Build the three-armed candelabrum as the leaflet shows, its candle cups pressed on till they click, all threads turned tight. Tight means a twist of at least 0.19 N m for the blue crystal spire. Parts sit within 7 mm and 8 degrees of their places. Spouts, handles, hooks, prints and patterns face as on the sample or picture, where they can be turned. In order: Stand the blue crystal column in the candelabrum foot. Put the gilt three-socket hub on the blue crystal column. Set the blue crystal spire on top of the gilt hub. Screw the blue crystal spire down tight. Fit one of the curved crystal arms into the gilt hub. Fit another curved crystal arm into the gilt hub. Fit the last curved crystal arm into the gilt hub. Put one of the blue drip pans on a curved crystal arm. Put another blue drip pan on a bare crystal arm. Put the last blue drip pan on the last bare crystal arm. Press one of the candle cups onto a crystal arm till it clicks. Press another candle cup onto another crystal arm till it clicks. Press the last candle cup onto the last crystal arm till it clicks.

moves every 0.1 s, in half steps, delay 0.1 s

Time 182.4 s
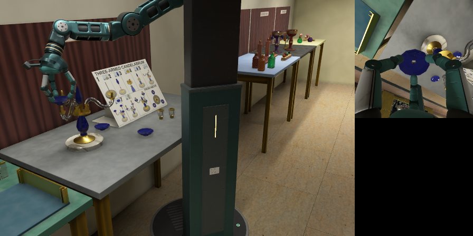C520 R386581532501600503539497592058t500465652i532519653m466519653e451519576

R500510500
R500510500
R500510500
R500512502
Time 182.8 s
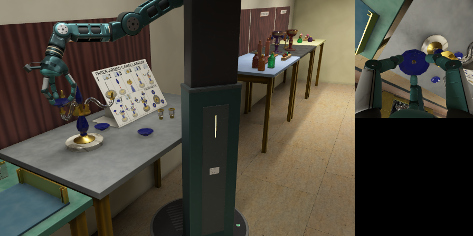C520 R386584532501600503539497592058t500465652i532519653m466519653e451519576

R500512500
R500512502
R502510500
R500510500
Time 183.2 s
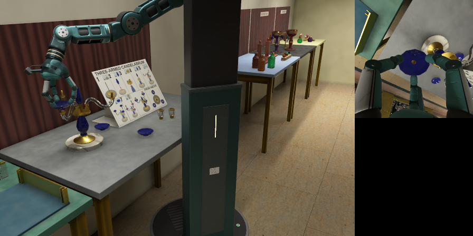C520 R386586532501600503539496592058t500465652i532519653m466519653e451518576

R502512500
R500510500
hold
hold
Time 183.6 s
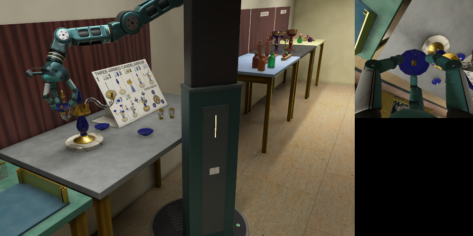C520 R386589532501600503539497592058t500465652i532519653m466519653e450517576

hold
R500500500t500511496i485492495m515491495
Rt500504499i493496498m507496498
Rt500496500i501501500m500500499
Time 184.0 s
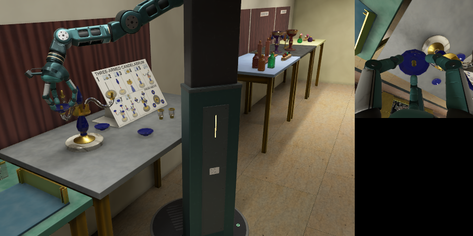C520 R386589532501600503539497592058t500465652i532519653m466519653e450517576

R500498500500498500500t500493500i504502500m497501500
R500490500t500493500
R504480500t500496500i503502500m497502500
R522476504500498500500t500499500m499501500
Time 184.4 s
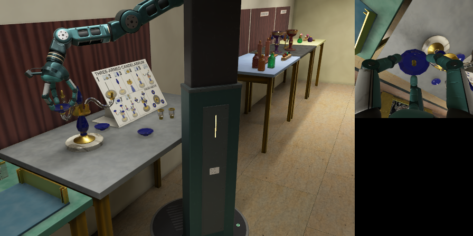C520 R386587532501600503538497592066t500458652i536521653m464521652e451518576

R547478508500494500500
R580496512500488500500
R604514514498484500500
R620532519498482498500
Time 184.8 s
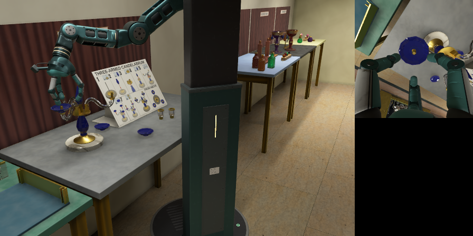C520 R397585533500600503533497594068t500458652i536521653m463521652e463537580

R625538520500480498500
R623544526500480498500
R620546535500480498500
R613548551500480498500
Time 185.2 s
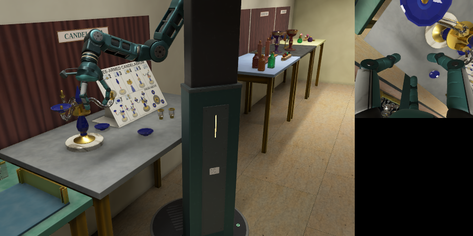C520 R422592538500600502520498598068t500458652i536521653m463521652e483553589

R605548566500480500500
R590548584500480498500
R575546595500480498500
R562544605500480498500
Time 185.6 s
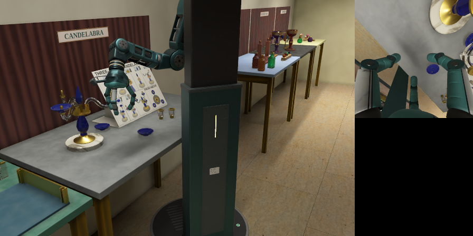C520 R443602553500600501505499600068t500458652i536521653m463521652e502562602

R553546611500480500500
R545552612500480500500
R543560608500480500500
R535568593500480498500
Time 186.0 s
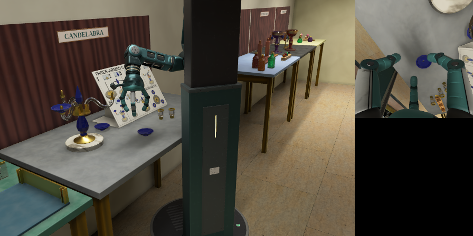C520 R454612575499600500491500600068t500458652i536521653m463521652e517563610

R527574574500482500500
R517568547502486500500
R510560525502490500500
R501540510502494500500
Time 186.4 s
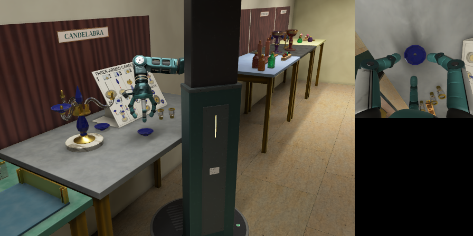C520 R459626588500600499480501598068t500458652i536521653m463521652e521563610

R500522504
R500508502
hold
hold
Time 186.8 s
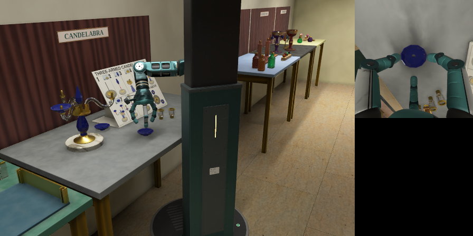C520 R459630590500600500478500597068t500458652i536521653m463521652e521563610

hold
R500516498
R500532498
R500538500
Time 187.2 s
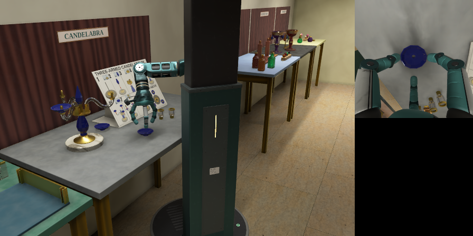C520 R459634589500600500478500598068t500458652i536521653m463521652e520563610

R500536500
R500528500
R500518500
R498508500
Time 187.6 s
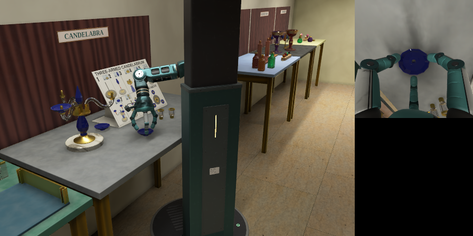C520 R459640589500600500478500598068t500458652i536521653m463521652e519563610

hold
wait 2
Rt500505500i495497500
hold
Rt500500501i499500500
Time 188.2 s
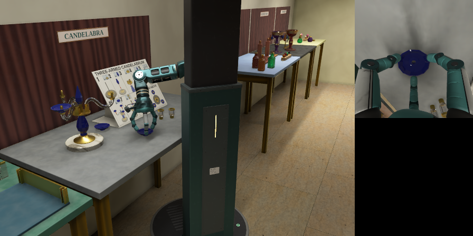C520 R459640589500600500478500598065t500460653i535520653m463521652e518563610

Rt500505499i493496498m508495499
Rt500508498i490494497m512493498
Rt500509498i489493497m512493497
Rt500508498i489494497m511493497
Rt500507498i488493497m512493497
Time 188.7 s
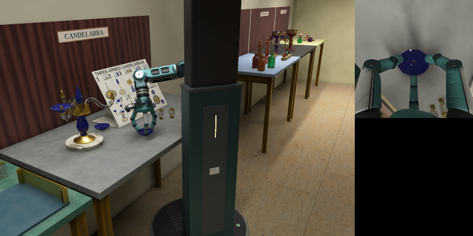C520 R459640589500600500478500598057t500465652i532518652m467519652e519563610

Rt500508498i487492496m514492496
Rt500509498i486492496m515492496
Rt500510497i485491495m516491495
R502498500
R502488500
R498470500500504500500
R492452499500514500500
